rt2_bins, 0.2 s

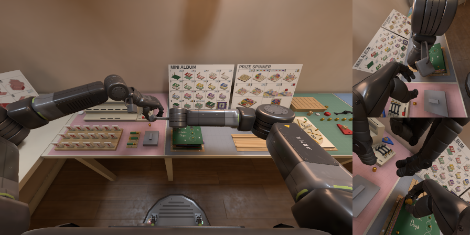R 476 8 77, -1 1 -100, 100 -3 -1, 10, tips 14 33 124, 24 59 125, 6 57 124, -10 42 56, -22 41 51. L 464 108 173, -1 0 -100, -50 87 0, 28, tips 15 -25 125, 24 -68 125, 6 -68 126, -10 -40 66, -21 -39 59. Base. Head 0 47. Camera 84 0 602, 66 0 -75, 0 -100 0

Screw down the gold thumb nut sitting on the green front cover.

0 128 129 129 128 128 69 255 128 128 128 128 128 128 128 128 128 128 128 128 128 128 128 128 129 128 128 128 128 182 128 128 128 128 128 128 128 128 128 128 128 128 128 128 128 128 128 128 128 128
